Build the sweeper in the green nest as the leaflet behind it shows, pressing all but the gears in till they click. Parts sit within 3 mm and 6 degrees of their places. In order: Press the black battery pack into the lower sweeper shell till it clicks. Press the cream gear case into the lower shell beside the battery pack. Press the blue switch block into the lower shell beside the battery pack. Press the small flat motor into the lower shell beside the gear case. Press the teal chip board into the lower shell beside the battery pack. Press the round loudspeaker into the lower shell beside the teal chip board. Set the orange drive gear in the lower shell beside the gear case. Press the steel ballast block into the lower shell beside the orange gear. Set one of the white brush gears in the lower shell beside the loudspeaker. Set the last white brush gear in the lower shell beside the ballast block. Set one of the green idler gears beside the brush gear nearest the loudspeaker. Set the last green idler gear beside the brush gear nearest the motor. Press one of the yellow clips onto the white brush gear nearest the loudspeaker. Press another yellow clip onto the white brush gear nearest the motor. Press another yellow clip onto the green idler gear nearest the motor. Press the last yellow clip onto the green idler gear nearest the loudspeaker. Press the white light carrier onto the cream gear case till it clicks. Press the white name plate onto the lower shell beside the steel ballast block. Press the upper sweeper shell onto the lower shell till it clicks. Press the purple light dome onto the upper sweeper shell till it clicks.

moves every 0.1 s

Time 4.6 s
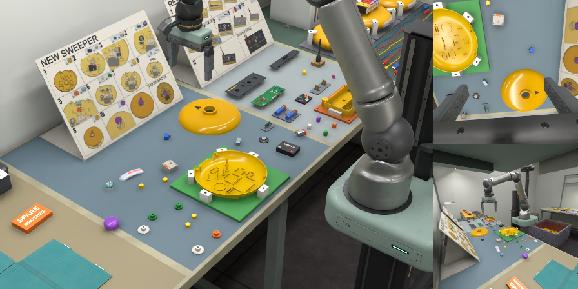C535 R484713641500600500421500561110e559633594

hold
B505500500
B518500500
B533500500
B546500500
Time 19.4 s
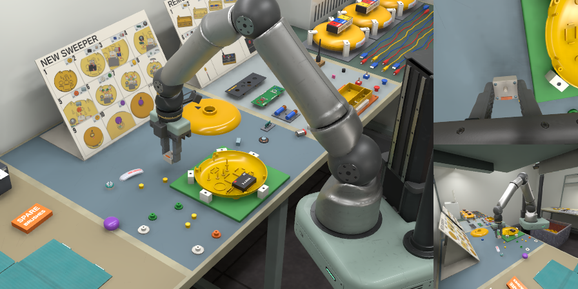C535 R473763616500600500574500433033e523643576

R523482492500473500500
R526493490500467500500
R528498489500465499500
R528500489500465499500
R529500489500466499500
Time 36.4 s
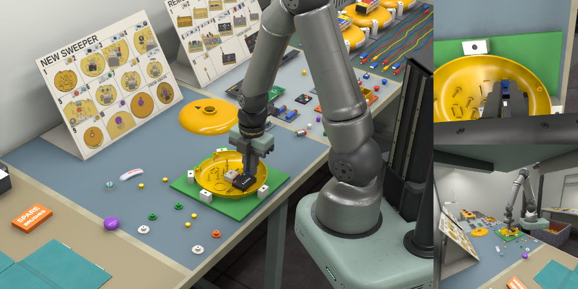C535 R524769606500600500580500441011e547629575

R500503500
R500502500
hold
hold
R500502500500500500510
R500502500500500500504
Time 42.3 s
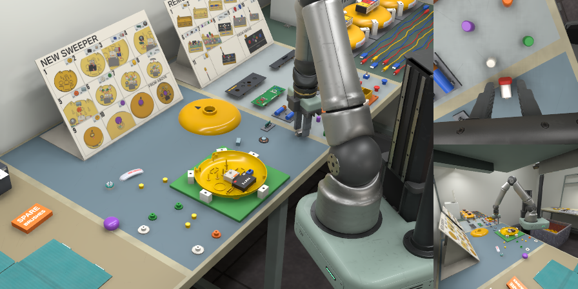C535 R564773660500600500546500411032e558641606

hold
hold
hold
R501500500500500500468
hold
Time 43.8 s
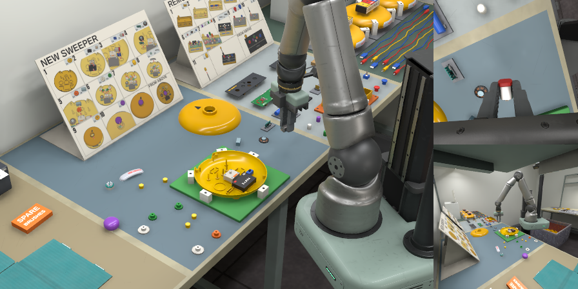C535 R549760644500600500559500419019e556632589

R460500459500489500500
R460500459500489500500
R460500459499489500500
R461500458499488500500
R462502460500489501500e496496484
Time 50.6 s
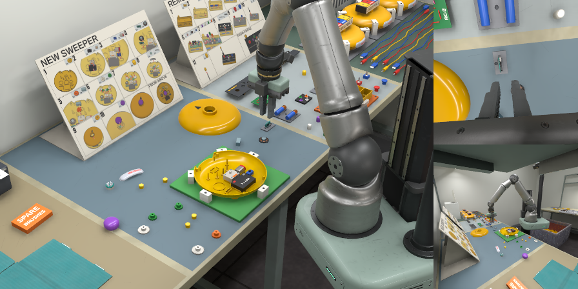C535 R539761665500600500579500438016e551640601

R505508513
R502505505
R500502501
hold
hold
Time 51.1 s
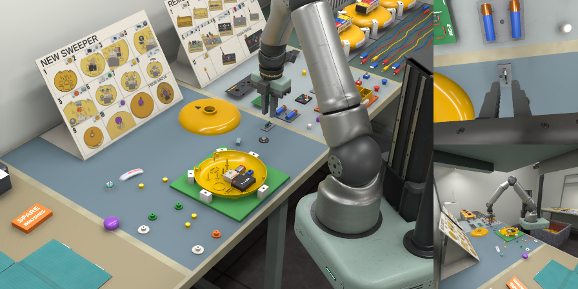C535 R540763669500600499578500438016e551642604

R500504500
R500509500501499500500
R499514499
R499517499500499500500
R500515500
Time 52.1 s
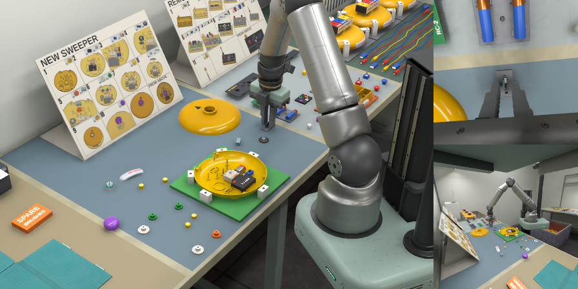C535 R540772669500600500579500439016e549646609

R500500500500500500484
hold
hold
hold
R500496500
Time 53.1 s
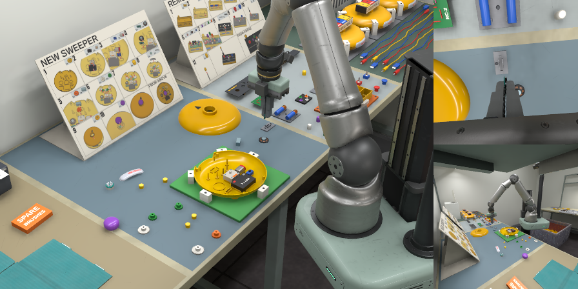C535 R537760661500600501580500439002e550639600

R482495453
R481499451
R481500451
R481500450499499500500
R481500450
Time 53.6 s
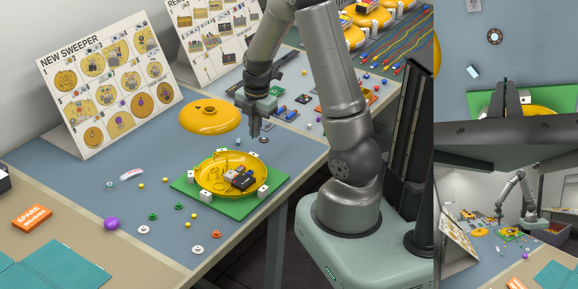C535 R528760636500600500580500440002e550631583

R481500451
R481500451
R481500451500499500500
R481500450
R481500450
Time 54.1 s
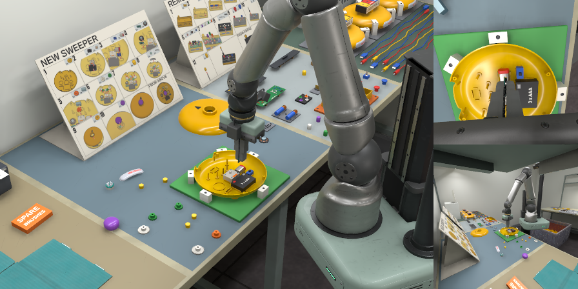C535 R517760606500600501581500441002e551626569

R482502453
R483505458
R487509468e495501495
R494512482e492503502
R498510494e491503504
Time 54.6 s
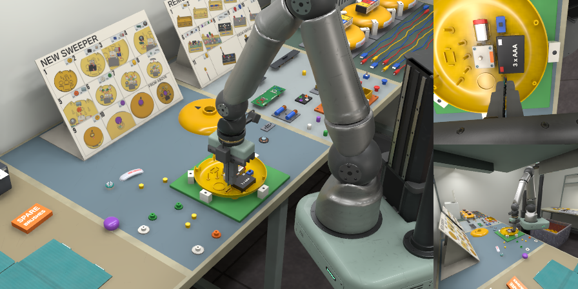C535 R511764589500600500581500441002e548626563

R499504498500499501500
R500501500
hold
hold
R498502501500503500500
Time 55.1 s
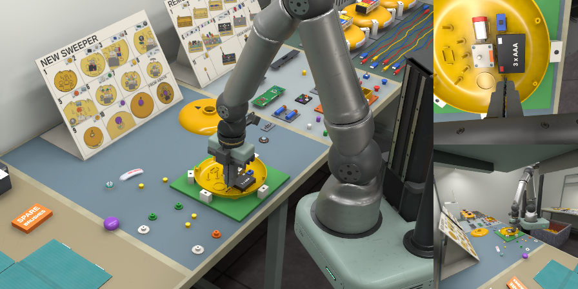C535 R511765589500600500581501441002e547626564

R497505501500505499500
R498509501
R499512500
R500512500
R500510500
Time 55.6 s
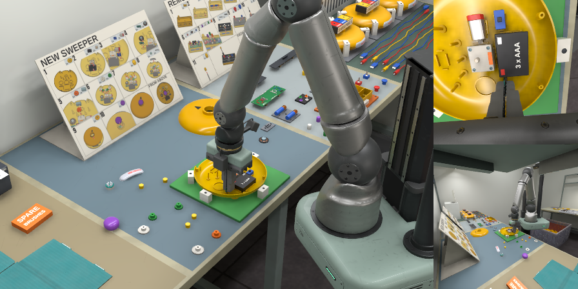C535 R510769589500600500579500438002e542629566

hold
hold
R500504500
R500502500
R500501500
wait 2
R500501500500500500510
hold
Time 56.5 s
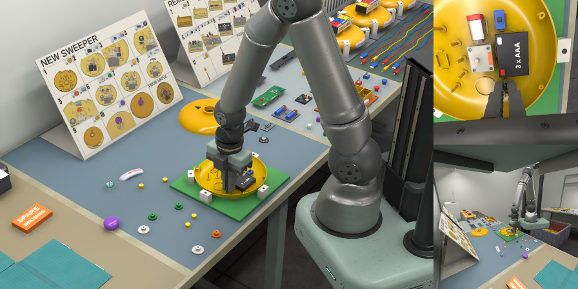C535 R510769589500600500579500438012e542629566

hold
hold
R500496500
R500490500
R503483507
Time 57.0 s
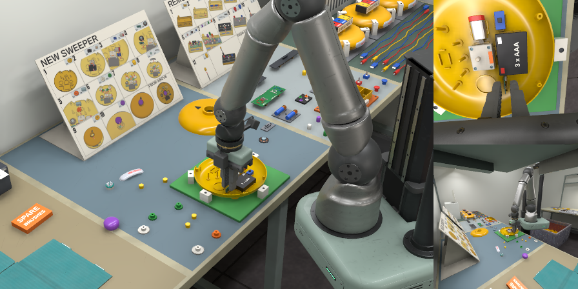C535 R510768589500600500579500438012e543628565

R508477519
R514480532
R518491542
R521499549
R522500551
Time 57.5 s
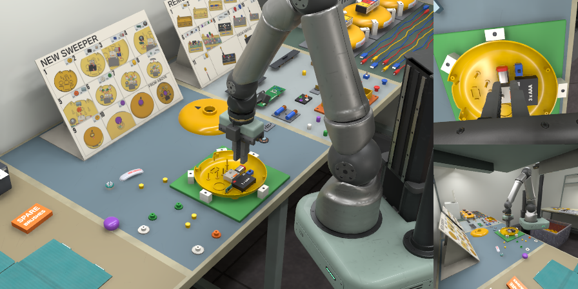C535 R519760611500600500579500438012e551626569

R522500551
R522500550500500500500
R521500550
R522500550
R521502548
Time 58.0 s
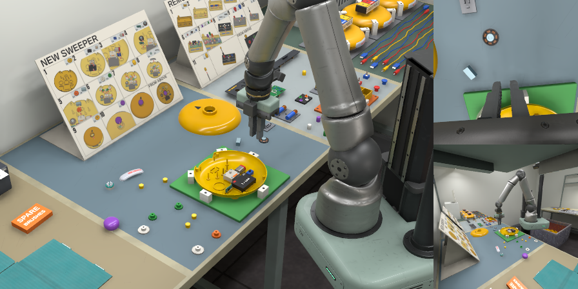C535 R529760636500600500579500438012e550631583

R520503545
R515506536
R509508522
R504507510
R501504503
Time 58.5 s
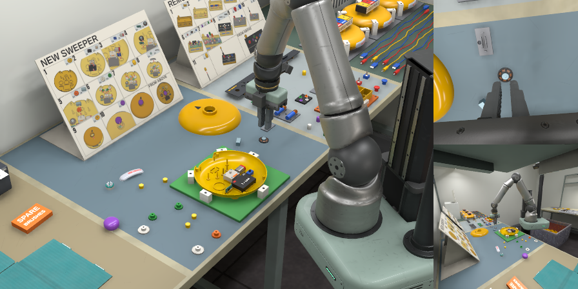C535 R536763652500600500579500438012e549636594

Re503500502
hold
hold
hold
R501505500500500500512
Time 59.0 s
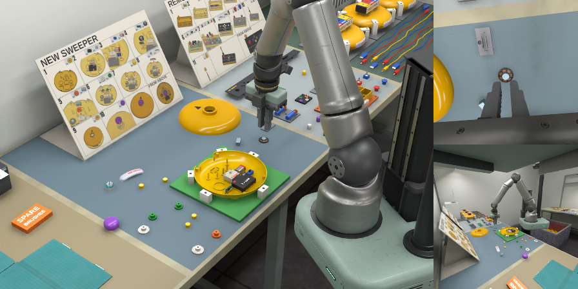C535 R536764652500600500579500438017e550636595

R501511500500499500500
R500517500
R500519500
R500518500
R500514500
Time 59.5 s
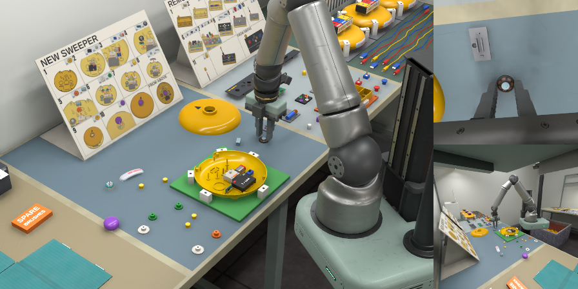C535 R536773652500600500579500439024e548640600

R500508500
R500502500
hold
hold
R500500500500500500476
hold
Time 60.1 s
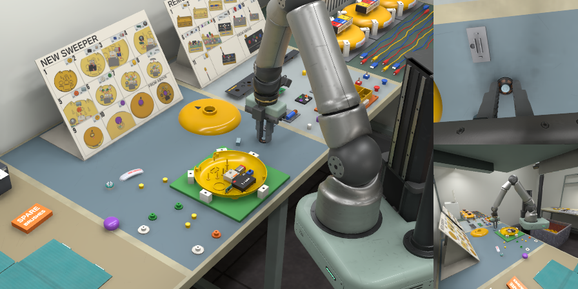C535 R536774652500600500579500439019e547641601

hold
hold
R500499500
R500493500
R500484499
R496473492
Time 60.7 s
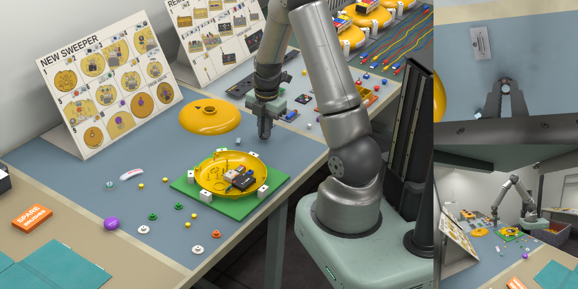C535 R536769652500600500579500439012e548639599

R490467483
R482476469
R476490458
R472498452
R472500451
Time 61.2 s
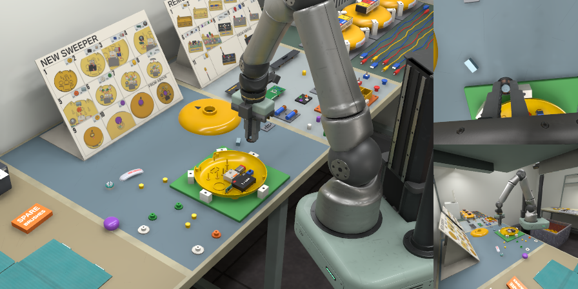C535 R525761631500600500579500439012e548631582

R472500451
R472500451
R472500451
R472501452500501500500
R473502454e496498484
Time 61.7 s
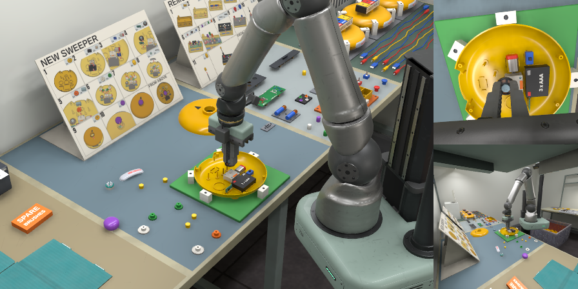C535 R510761604500600501579500438012e546628568

R477505460e494500489
R485510474e490503494
R492512487e489505500
R497508496e493503502
R500502499e498501501
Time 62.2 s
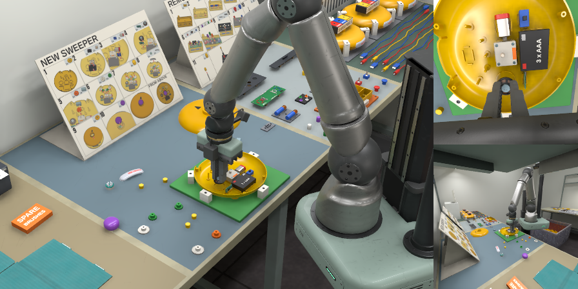C535 R504765594500600500578500438012e542629565

hold
hold
R500505501
R500510501
R500512500
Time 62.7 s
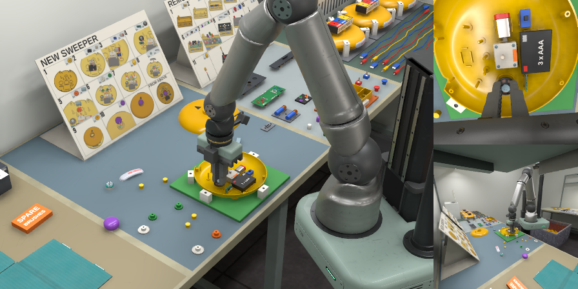C535 R504768594500600500579500438012e540630566

R500512500
R500511500
R500509500
R500509500
R500508500
R500505500
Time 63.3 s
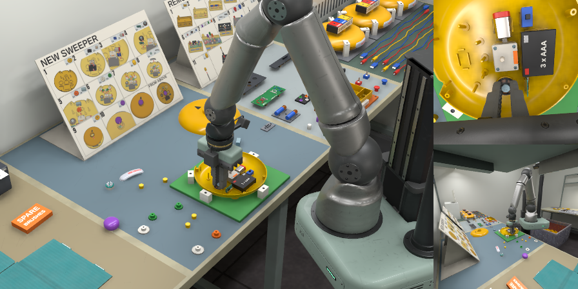C535 R504770594500600500578500438012e537631568

R500502500
R500501500
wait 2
R500501500500500500510
R500501500500500500504
R500497500
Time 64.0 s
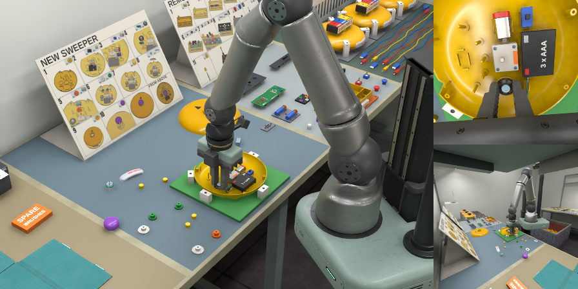C535 R504770594500600500578500438015e537631568

R500490500
R500482494500499501500
R499475484500498500500
R498478469500496500500
R497489455500494500500
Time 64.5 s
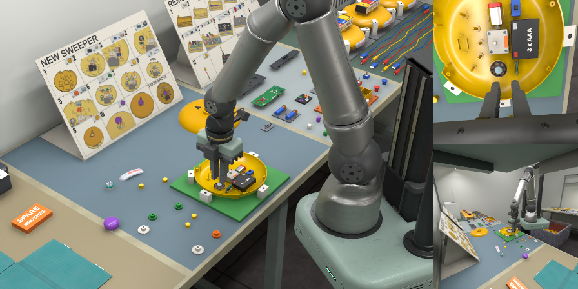C535 R504761586500600500581500441016e547626561

R497497448500494500500
R497500446500494500500
R497501448499494500500
R497503452499494500500
R498506462500495500500
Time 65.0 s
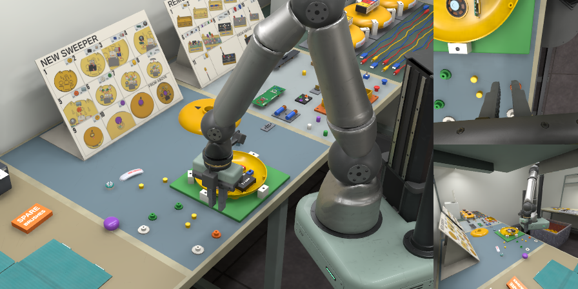C535 R503761558500600500587500451016e550625551

R499509478
R499508490499499500500
hold
hold
hold
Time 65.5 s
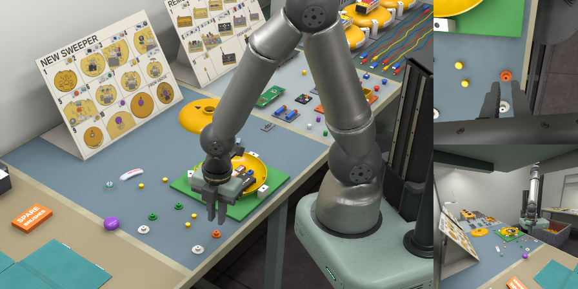C535 R503763552500600500588500453016e547626549

R500505499500500500507
R500511499500499500500
R499516499
R500519500
R500517500
